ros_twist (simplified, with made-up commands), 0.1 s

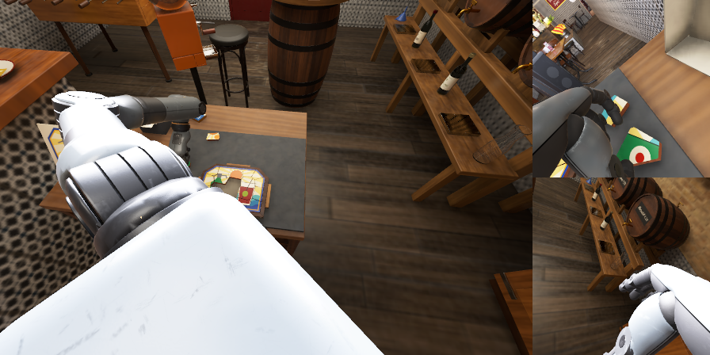R 560 -232 1346, 0 0 -100, 100 0 0, 96, tips 17 -13 122, 29 106 123, 6 107 125, -18 107 121. L 182 645 863, -1 -1 -100, 78 62 -1, 29, tips 17 -15 108, 27 -77 109, 6 -44 75, -13 -40 67. Base. Head 47 57. Camera 98 51 1513, 37 40 -84, 73 -68 0

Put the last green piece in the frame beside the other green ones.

right_twist: {linear: {x: 0.000, y: 0.000, z: 0.000}, angular: {x: 0.00, y: 0.00, z: 0.00}}
right_gripper: {position: 0.096}
right_thumb: {thumb_x: 0.000, thumb_y: 0.000, thumb_z: 0.000}
right_index: {index_x: 0.000, index_y: 0.000, index_z: 0.000}
right_middle: {middle_x: 0.000, middle_y: 0.000, middle_z: 0.000}
right_ring: {ring_x: 0.000, ring_y: 0.000, ring_z: 0.000}
left_twist: {linear: {x: -0.015, y: 0.001, z: -0.060}, angular: {x: 0.00, y: 0.00, z: 0.00}}
left_gripper: {position: 0.029}
left_thumb: {thumb_x: 0.000, thumb_y: 0.000, thumb_z: 0.000}
left_index: {index_x: 0.000, index_y: 0.000, index_z: 0.000}
left_middle: {middle_x: 0.000, middle_y: 0.000, middle_z: 0.000}
left_ring: {ring_x: 0.000, ring_y: 0.000, ring_z: 0.000}
cmd_vel: {linear: {x: 0.000, y: 0.000}, angular: {z: 0.00}}
head: {pan: 0.00, tilt: 0.00}
